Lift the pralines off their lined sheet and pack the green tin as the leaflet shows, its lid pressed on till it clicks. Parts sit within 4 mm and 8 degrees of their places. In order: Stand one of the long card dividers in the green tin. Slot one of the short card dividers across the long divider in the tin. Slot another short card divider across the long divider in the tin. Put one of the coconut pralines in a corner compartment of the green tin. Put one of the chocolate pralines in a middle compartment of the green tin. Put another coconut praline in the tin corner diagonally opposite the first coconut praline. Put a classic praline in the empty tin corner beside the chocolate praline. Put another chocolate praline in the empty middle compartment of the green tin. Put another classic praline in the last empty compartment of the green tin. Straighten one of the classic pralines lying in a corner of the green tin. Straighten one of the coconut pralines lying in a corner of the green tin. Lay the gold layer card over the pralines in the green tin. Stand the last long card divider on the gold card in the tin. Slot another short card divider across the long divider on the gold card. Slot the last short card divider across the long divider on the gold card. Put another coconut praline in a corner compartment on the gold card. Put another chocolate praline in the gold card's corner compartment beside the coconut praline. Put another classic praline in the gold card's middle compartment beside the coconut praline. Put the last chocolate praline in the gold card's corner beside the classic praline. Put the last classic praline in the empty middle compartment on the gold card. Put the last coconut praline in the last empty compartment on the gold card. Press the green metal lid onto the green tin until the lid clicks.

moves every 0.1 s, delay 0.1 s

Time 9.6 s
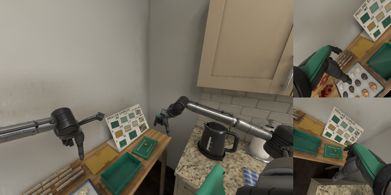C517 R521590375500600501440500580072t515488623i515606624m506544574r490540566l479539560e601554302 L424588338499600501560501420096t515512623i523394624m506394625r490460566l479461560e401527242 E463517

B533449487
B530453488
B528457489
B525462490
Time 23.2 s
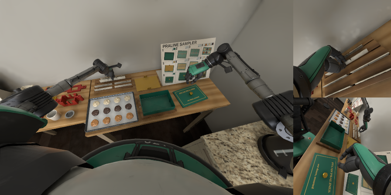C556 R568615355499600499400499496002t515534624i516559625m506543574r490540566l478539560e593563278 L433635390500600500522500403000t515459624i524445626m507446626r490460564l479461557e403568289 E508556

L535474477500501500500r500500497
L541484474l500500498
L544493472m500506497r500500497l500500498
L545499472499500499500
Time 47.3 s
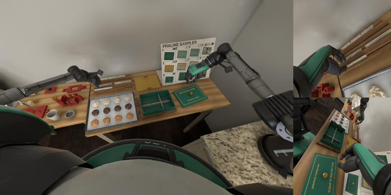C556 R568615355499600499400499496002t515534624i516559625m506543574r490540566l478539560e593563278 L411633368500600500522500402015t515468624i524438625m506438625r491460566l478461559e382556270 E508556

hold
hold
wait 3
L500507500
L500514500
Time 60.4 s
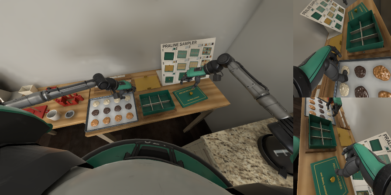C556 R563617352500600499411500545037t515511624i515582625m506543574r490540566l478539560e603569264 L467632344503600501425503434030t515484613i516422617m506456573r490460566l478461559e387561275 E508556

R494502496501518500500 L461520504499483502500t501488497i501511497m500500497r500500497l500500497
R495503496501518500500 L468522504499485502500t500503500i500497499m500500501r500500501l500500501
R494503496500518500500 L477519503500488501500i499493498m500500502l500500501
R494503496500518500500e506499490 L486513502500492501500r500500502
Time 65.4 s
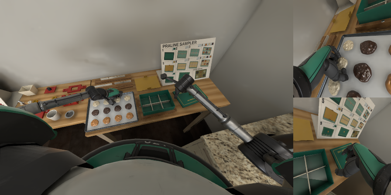C556 R549625342500600500554500584037t515511624i515582625m506543574r490540566l478539560e590588255 L446652346500600500447500415025t516481606i516425607m506456570r490460562l479461556e385564269 E508556

L500493500
L500490500i501504499m500500498r500499498l500500498
L500489500
L500485500
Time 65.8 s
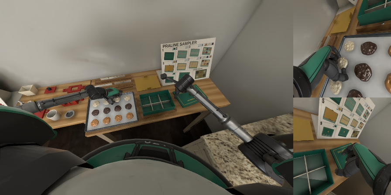C556 R549625342500600500554500584037t515511624i515582625m506543574r490540566l478539560e590588255 L446649346500600500447500415025t516481606i516425608m506456567r490459560l479460554e384562268 E508556

L500484500
L501489500
hold
hold
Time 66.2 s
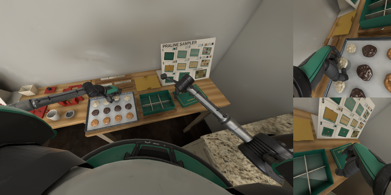C556 R549625342500600500554500584037t515511624i515582625m506543574r490540566l478539560e590588255 L446644346500600500447500415025t516481606i517425608m506456567r490459559l479460553e382560268 E508556

hold
R498500502499501500500 L509492499500501500500e500497503
R497500504 L521483497500503500500e501497505
R498500503500501500500 L533478494500504500500e504501507
R500500501 L542477492500505500500
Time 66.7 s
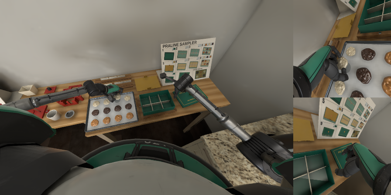C556 R548625343500600499555501584037t515511624i515582625m506543574r490540566l478539560e589588256 L450641346500600500445500416025t516481606i517425608m506456567r490459559l479460553e383559269 E508556

L548480491500505500500
L552485490500505500500
L554491489500505500500
L554496490500505500500
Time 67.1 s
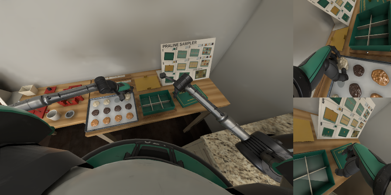C556 R548625343500600500555500583037t515511624i515582625m506543574r490540566l478539560e588588256 L470633342500600500439500421025t516481606i517425608m506456567r490459559l479460553e388564274 E508556

L554499490500505500500
L554501490500505500500
L552504490500505500500
L546509491500505500500e533516513
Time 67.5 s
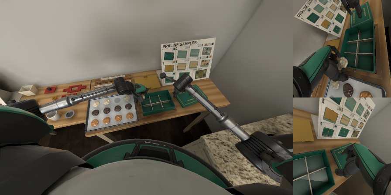C556 R548625343500600500555500583037t515511624i515582625m506543574r490540566l478539560e588588256 L497632337500600500433500426025t516481606i517425608m506456567r490459559l479460553e405577282 E508556

L529515494e522511507
L512519497
L503514498
hold
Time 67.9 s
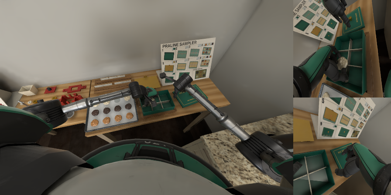C556 R548625343500600500555500583037t515511624i515582625m506543574r490540566l478539560e588588256 L507638334499600499430499428025t516481606i517425608m506456567r490459559l479460553e411581284 E508556

hold
hold
hold
hold
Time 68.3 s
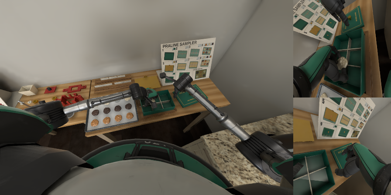C556 R548625343500600500555500583037t515511624i515582625m506543574r490540566l478539560e588588256 L507639334500600500430500428025t516481606i517425608m506456567r490459559l479460553e412581284 E508556

L500507500
L500514500
L501515500
L501511500
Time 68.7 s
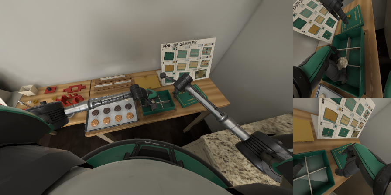C556 R548625343500600500555500583037t515511624i515582625m506543574r490540566l478539560e588588256 L507642334500600500430500428025t516481606i517425608m506456567r490459559l479460553e413582283 E508556

L500506500501500500500
hold
hold
hold
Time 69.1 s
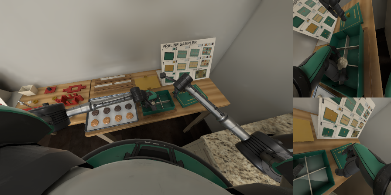C556 R548625343500600500555500583037t515511624i515582625m506543574r490540566l478539560e588588256 L508645335500600501430500428025t516481606i517425607m506456567r490459559l479460553e413583282 E508556

Lt500498500i500503500r500499500
Lt500499500i500501500r500499500
Lt500501500i500499500r500501500
Li500498500r500501500
Lt500502500i500498500
Lt500503501i500497500
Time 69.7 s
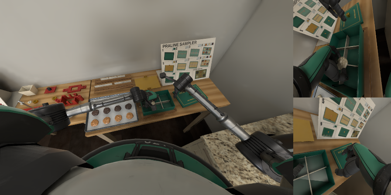C556 R548625343500600500555500583037t515511624i515582625m506543574r490540566l478539560e588588256 L508645334500600500430500428027t517482607i517423607m506456567r490459559l479460553e413583282 E508556

Lt499505504i499495505m500500501r500500501l500500501
Lm500500504r500500502l500501503
Lt499503503m500500506l500501504
Lm500500505r500500502l500501504
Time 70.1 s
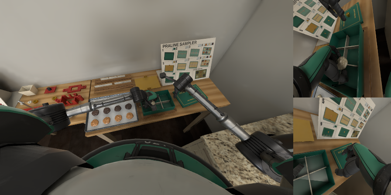C556 R548625343500600500555500583037t515511624i515582625m506543574r490540566l478539560e588588256 L508646334500600500430500428034t516487610i516418612m506456570r490459561l478461556e413583282 E508556

Lm500500503r500500502l500500503
Lm500500502r500500502
L500498500r500500502l501500502
L500489500r500500502
L498479500r500500502
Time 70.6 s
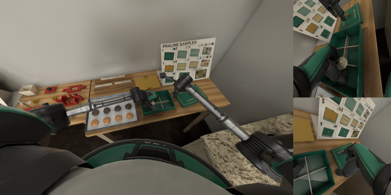C556 R548625343500600500555500583037t515511624i515582625m506543574r490540566l478539560e588588256 L508645334500600500430500428035t515488611i516418612m506456574r490459564l479461559e413583283 E508556

L490471499500499500500r500500502
R498500500500500499500 L481469498500498500500
R488502498499500498500 L467479496499497500500
R475504495498500496500 L456492495499496500500
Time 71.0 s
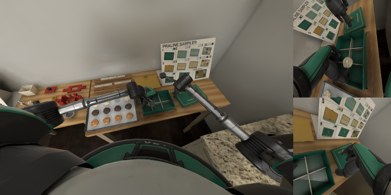C556 R548625343500600500555500583037t515511624i515582625m506543574r490540566l478539560e588588256 L503634334500600501431501427035t515488611i516418612m506456574r490460566l479461560e408579282 E508556

R461506492497500493500 L451499494499495500500
R452508490496500491500 L450500494500495500500e464474481
R449509490495500491500 L451500494500496500500
R451508491495500492500 L451501494499496500500
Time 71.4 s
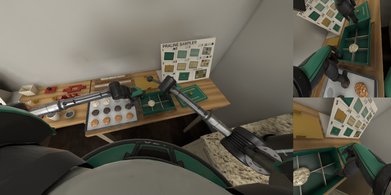C556 R533628340509599495555499583037t515511624i515582625m506543574r490540566l478539560e576590262 L483632332500600501436501423035t515488611i516418612m506456574r490460566l479461560e392570275 E508556

R461506492497499494500e466498514 L452506494499495500500
R473504494498499495500 L454511494500495500500
R487502497 L459517495500495500500
R496501499 L464522496499495501500
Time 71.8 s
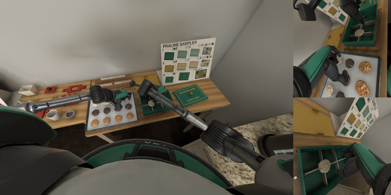C556 R516631337520598490555498584037t515511624i515582625m506543574r490540566l478539560e561590268 L462634329501600500442501419035t515488611i516418612m506456574r490460566l479461560e381557265 E508556

L474520497499497501500
L483515498500498500500
L491509499
L497503499
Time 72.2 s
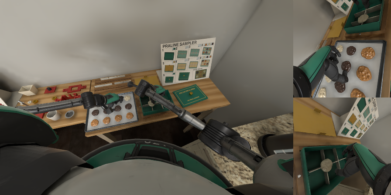C556 R515631336520597490555498584037t515511624i515582625m506543574r490540566l478539560e560590268 L450643328500600500446500416035t515488611i516418612m506456574r490460566l479461560e378554262 E508556

hold
hold
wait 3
L501500500
hold
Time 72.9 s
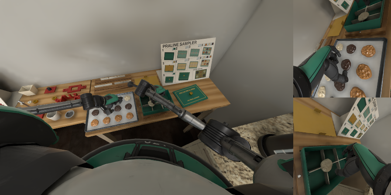C556 R515631336520597489554498584037t515511624i515582625m506543574r490540566l478539560e560590268 L449644328500600500447500415035t515488611i516418612m506456574r490460566l479461560e377553261 E508556

hold
hold
Re504494507
Re512484518
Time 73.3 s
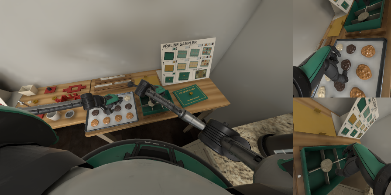C556 R515631336520597489554498584037t515511624i515582625m506543574r490540566l478539560e560590268 L450644328500600500447500415035t515488611i516418612m506456574r490460566l479461560e378554261 E508556

Re516476525
Re515472526
Re512470526
Re509468525
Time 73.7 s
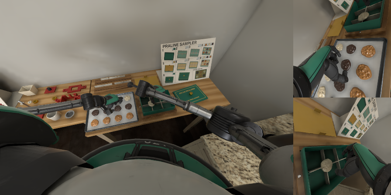C556 R515631336520597490554497584037t515511624i515582625m506543574r490540566l478539560e566581277 L450644328500600500447500415035t515488611i516418612m506456574r490460566l479461560e378554261 E508556

Re506467524
R500499500499500501500e503464522
Re499463521
Re496462519
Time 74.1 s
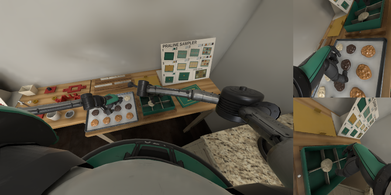C556 R515631336520597490554498584037t515511624i515582625m506543574r490540566l478539560e569563289 L450644328500600500447500415035t515488611i516418612m506456574r490460566l479461560e378554261 E508556

R500499500499501500500e492462517 L500500500
Re489461515
R500499500e485460513
Re488471508
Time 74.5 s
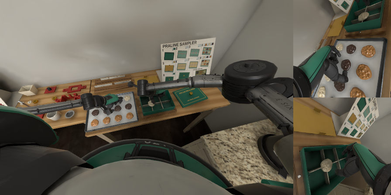C556 R515631336520597489555498584037t515510624i515582625m506543574r490540566l478539560e564546296 L450644328500600500447500415035t515488611i516418612m506456574r490460566l479461560e378554261 E508556

hold
hold
R499500500 L500501500
R491504499e494510499 L499508502
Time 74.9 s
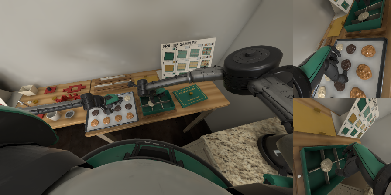C556 R515631336520597489555498584037t515511624i515582625m506543574r490540566l478539560e563543297 L450644328500600500447500415035t515488611i516418612m506456574r490460566l479461560e378554261 E508556

R482510498e488519497 L498516503500499500500
R479515497 L498518502
R481517497 L499515501
R489518497e490518495 L500509500
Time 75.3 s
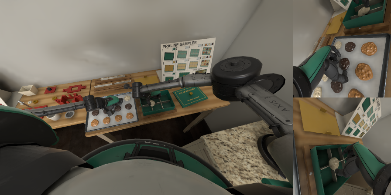C556 R507637335520597489555498584037t515511624i515582625m506543574r490540566l478539560e556551296 L449651329500600500447500415035t515488611i516418612m506456574r490460566l479461560e380558262 E508556

R498516497e499519494
R502510498e502512496
Li499500500
hold
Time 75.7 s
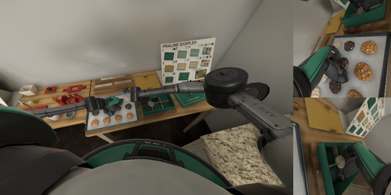C556 R506642335520597489555498584037t515511624i515582625m506543574r490540566l478539560e555556294 L449651329500600500447500415035t515488611i515419612m506456574r490460566l479461560e379559262 E508556

hold
Rt500504500i500497500 L499501500t501497496i501503496
Rt500506500i500495500 L499502500t501495496i501505496
R500500500i500495500 L500502500i501505497
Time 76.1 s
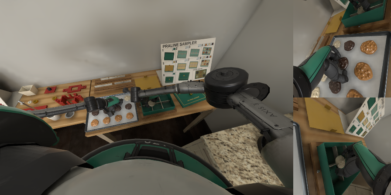C556 R506642335520597489555498584035t515512624i515581625m506543574r490540566l478539560e555556294 L449652329500600500447500415032t516486609i515421609m506456574r490460566l479461560e380559262 E508556

Rt500504500i500495500 L501502500t501496498i501504499
Rt500504500i500495500 Lt501495499i501505500
L500501500t500495500i500505500
Rt500502500i500499500m500500499r500500499l501500499 L500501500t499499500i500502500
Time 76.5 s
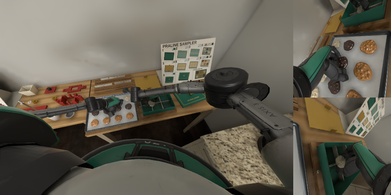C556 R506642335520597489555498584028t515516625i515576625m506543574r490540566l478539560e555556294 L449652329500600500447500415025t517481607i517425608m506456574r490460566l479461560e380559262 E508556

Ri500499500m500500498r500500498l501500498 Lt499498499i500503498m500500497r500500498l500500498
Rt500503500i500497500m500500497r500500497 Lt500497499r500500497l500500497
R500499500l500501498 Li501504499m500500497
R503493500500499500500 Lm500500497r500500497l501500497
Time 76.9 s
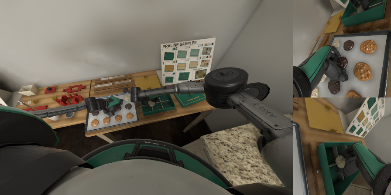C556 R506642335520597489555498584028t515517625i515576625m506544572r490540564l479539558e555556294 L449653329500600500447500415025t516481607i516425607m506456572r491460564l479461558e380560262 E508556

R509488499
R523491497 L500497500m500500497r499500497l500499498
R536497495 L500493500
R544500495e539491496 L501489500
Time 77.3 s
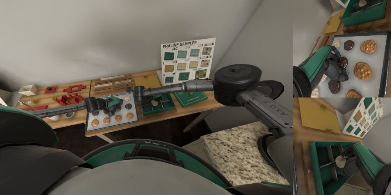C556 R516638334520597490554498584028t515517625i515576625m506543571r490540563l479540557e565553294 L449651329500600500447500415025t516481607i517426608m506456568r490460560l479460555e380559262 E508556

R544501495e538490494 L501488500m500500498r500499499l500499499
R536501495e530492494 L500486500
R525501497e520494495 L500484500
R513501498499500500500 L499489500
